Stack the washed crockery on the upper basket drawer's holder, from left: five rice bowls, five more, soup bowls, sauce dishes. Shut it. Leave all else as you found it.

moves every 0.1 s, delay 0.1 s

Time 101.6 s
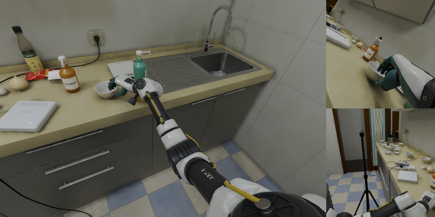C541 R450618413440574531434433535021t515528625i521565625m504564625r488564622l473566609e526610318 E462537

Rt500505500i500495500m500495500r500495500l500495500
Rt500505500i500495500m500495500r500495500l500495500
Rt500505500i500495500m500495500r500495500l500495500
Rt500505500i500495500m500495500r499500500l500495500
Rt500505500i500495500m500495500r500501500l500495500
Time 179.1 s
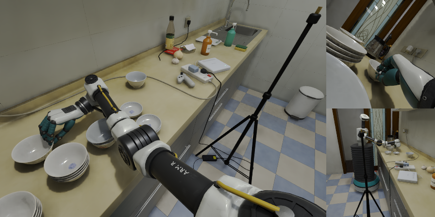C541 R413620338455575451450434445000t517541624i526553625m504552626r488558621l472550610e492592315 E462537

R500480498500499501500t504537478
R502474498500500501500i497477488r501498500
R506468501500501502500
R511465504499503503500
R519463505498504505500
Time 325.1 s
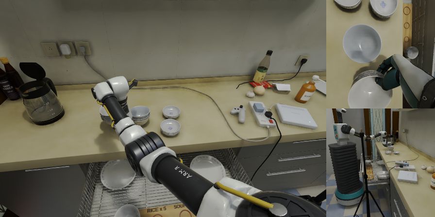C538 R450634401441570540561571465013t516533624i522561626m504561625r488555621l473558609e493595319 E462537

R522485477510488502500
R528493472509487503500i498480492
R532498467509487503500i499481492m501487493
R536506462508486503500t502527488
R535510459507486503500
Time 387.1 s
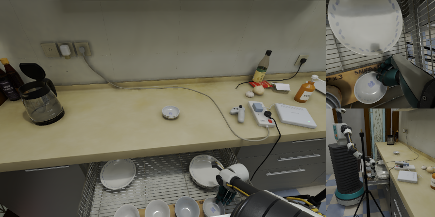C538 R575718339457576451548565558006t515542624i521563625m504563624r488556621l473560609e590616282 E462537

Rt500484500i499510500m500511500r500510500l500509500
Rt500482500i500512500m500512501r500511501l500510500
Ri500507500m500506501r500509501
Rt500494500i500498500m500498500r500505501l500504500
hold
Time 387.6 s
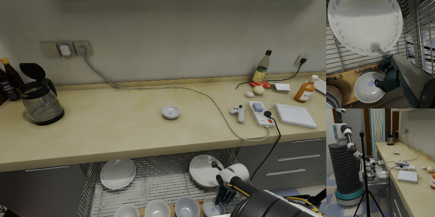C538 R575718339456575451548566558035t515524624i521575625m504574625r488569621l473572609e590616283 E462537

Rm500497500
Rr500501500
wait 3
R501497502t501503500i500498500m500499500r500497500l500497500
R502496504t501513497i500493498m500497499
R503492504t501505499i500497499m500498499
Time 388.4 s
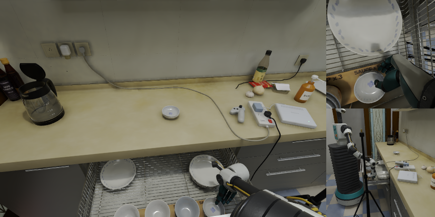C538 R575718340457575451548566558029t515525624i521569625m504570625r488570622l473571609e590616283 E462537

R502487503t501513497i500493499m500495499
R501484502t500499501i500501501m500500501
R500483500t501508499i500496500m500498500
R500478500t499491502i500504501m500501501
R497473500500501500500
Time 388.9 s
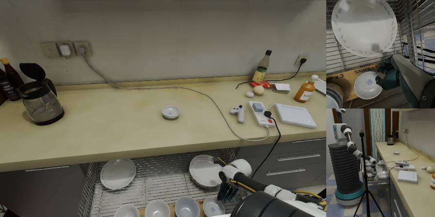C538 R576712341457575451548566558014t516536622i521563625m504567625r488568622l473570609e594611284 E462537

R485472500499504503500
R471473499497508505500
R460473497494511506500
R454473495492512506500
R452473494490512506500
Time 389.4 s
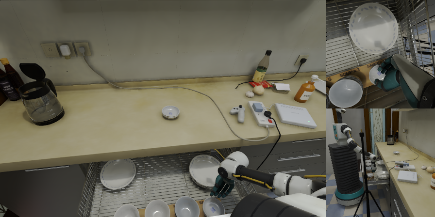C538 R563698340446570453550572549025t515527624i521567625m504567625r488568622l473570609e602598288 E462537

R451472493489513506500
R453471493489513504500
R454469493489513502500
R455466494488513501500
R457465497488513499500
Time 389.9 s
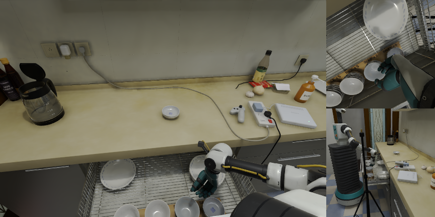C538 R538683337431557456554582522025t515527624i521567625m504567625r488568622l473570609e602595293 E462537

R460462503490514497500
R463460510492515495500
R469459521494516493500
R475461530497516493500
R481464537500516493500
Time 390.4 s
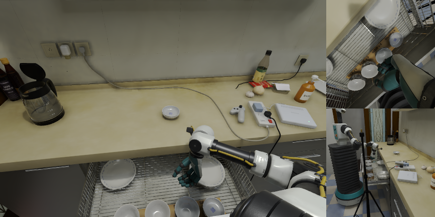C538 R520663343425557468562578494025t515527624i521567625m504567625r488568622l473570609e596599300 E462537

R486467541502516493500
R491470544504516494500
R494471545505517496500
R497472546505517497500
R499473547505517497500
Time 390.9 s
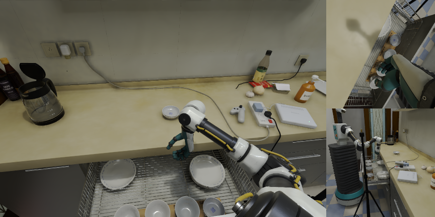C538 R515646369426567496566572477025t515527624i521567625m504567625r488568622l473570609e580607310 E462537

R501474548504518498500
R502476547504518498500
R504477548504518499500
R505479548504519499500
R508483549504520499500
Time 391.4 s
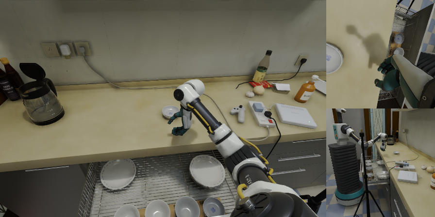C538 R517635393430568521559572463025t515527624i521567625m504567625r488568622l473570609e566608319 E462537

R510489548505519498500
R514496546506518497500
R517503544506518496500
R516510536506514495500
R512513525505509495500
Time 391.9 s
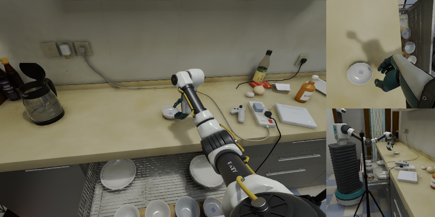C538 R524634420445568548547573451025t515527624i521567625m504567625r488568622l473570609e545600330 E462537

R507510514504505497500
R504504506503503498500
hold
hold
R500499498
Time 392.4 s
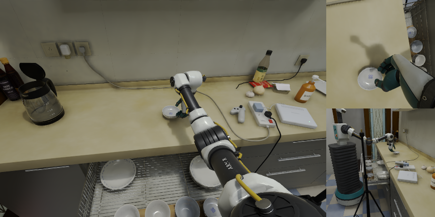C538 R527637424450568553547573451025t515527624i521567625m504567625r488568622l473570609e542599331 E462537

hold
hold
hold
R501498497
hold
R501497497
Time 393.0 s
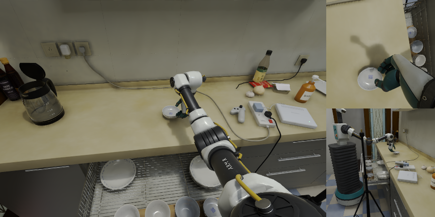C538 R527637424450568553547573451025t515527624i521567625m504567625r488568622l473570609e542600331 E462537

hold
hold
hold
R500508499
R500517500
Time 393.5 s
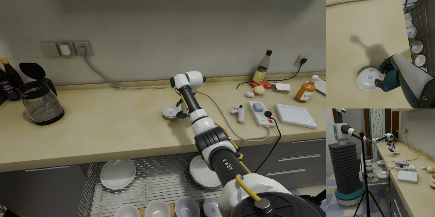C538 R527638424450568553547573451025t515527624i521567625m504567625r488568622l473570609e542600331 E462537

R500520500499500501500
R500516500
R500512499
R499508499
R497506501
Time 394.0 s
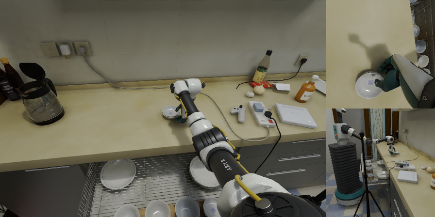C538 R527647425449568552547573450025t515527624i521567625m504567625r488568622l473570609e541600331 E462537

R494506504
R495504503
R497500500
hold
hold
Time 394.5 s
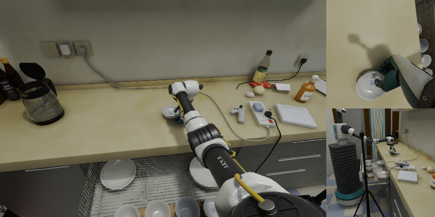C538 R525650427449568552547573450025t515527624i521567625m504567625r488568622l473570609e537598332 E462537

hold
hold
R500497498t500504500i500495500m500495500r500495500l500495500
R501497498501500499500
Rt500504500i500495500m500494500r500495500l500495500
Rt500503500i500495500m500500499r500495500l500495500
